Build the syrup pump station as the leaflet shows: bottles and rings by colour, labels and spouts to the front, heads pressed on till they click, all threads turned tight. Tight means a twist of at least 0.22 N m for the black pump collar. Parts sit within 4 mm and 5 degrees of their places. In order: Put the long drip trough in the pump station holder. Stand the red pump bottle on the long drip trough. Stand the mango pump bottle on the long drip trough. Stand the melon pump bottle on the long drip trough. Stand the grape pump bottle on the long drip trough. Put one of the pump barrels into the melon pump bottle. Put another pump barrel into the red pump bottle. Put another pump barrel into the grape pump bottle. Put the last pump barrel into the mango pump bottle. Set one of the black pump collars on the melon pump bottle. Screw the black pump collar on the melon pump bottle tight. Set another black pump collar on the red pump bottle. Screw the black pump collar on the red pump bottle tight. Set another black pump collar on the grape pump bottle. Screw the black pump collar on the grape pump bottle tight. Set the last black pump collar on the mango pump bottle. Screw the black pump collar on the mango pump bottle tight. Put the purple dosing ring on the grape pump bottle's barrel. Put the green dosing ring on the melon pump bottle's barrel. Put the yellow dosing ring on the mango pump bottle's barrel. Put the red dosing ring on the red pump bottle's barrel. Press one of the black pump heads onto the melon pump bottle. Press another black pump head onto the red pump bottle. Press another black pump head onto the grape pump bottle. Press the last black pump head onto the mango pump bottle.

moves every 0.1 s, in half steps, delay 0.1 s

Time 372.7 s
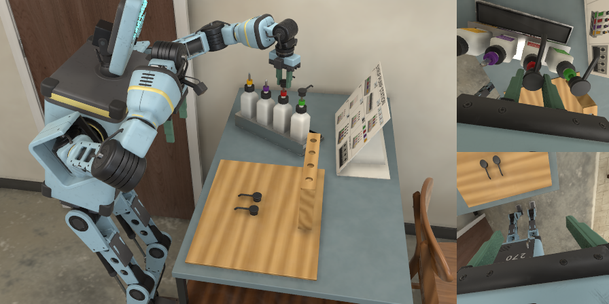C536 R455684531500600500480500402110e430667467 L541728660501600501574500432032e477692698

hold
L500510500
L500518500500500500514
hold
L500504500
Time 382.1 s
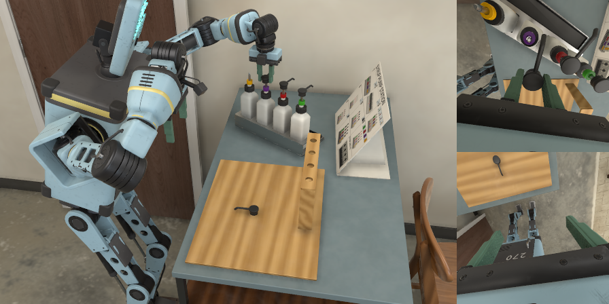C536 R455685531500600500480500402110e430667467 L524722662502600501589499454032e468691709

L507506575497534503500e473500524
L506516555499524501500
L504524531501514501500
L502514513
L500504503500502500500
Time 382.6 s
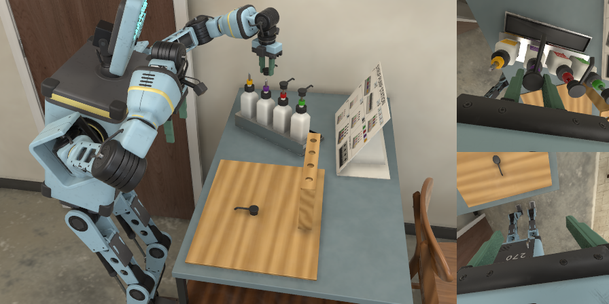C536 R455685531500600500480500402110e430667467 L527725679500600500574500433032e462692715

hold
hold
L498502487
L498504476500502500500
L496502475
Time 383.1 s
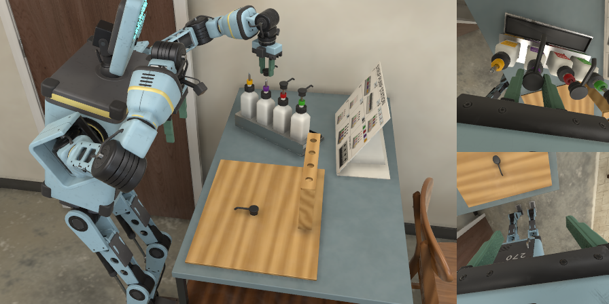C536 R455684531500600500480500402110e430667467 L526725678500600500574500432032e462693715

L496502480
L498504490
L500508497
L500512500
L500514500
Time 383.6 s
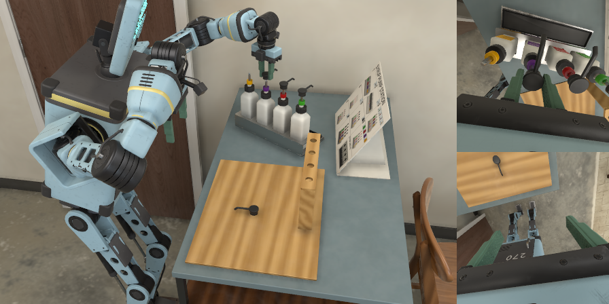C536 R455685531500600500480500402110e430667467 L526727674500600500573500432032e463693714

hold
L500504500
hold
hold
L500510500
L500516500
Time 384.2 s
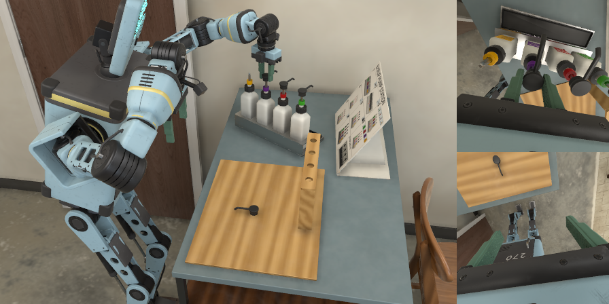C536 R455685531500600500480500402110e430667467 L526728674500600500573500432032e462694714

L500520500
L501522501
L501520501
hold
L500506500
